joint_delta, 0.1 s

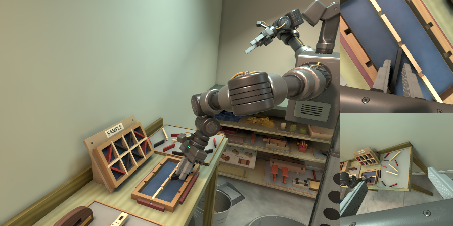R joints 127 43 -59 143 -74 11 14, 392 -108 452, 56 60 -58, 42 -80 -42, 110. L joints 106 78 -128 121 -73 -35 7, 397 569 24, 26 37 -89, 81 -58 0, 22. Torso joints 725. Camera 32 1214 509, 52 -79 -32, -83 -55 2

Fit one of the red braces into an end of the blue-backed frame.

R500499500500500499500500 L507503504502491506500500
